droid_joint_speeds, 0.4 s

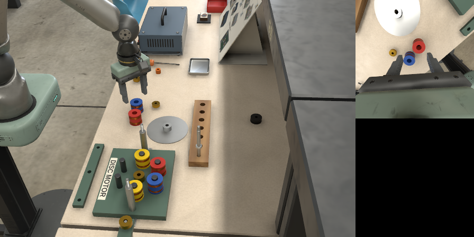R joints 27 19 31 117 -13 47 58, 472 -2 101, 0 0 -100, -72 -69 0, 60. Torso joints 525. Camera 726 -932 782, -10 76 -64, 99 10 -4

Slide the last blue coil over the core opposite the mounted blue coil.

[-0.26, 0.12, -0.01, 0.12, -0.16, -0.21, 0.17, 0.46, 0.000]
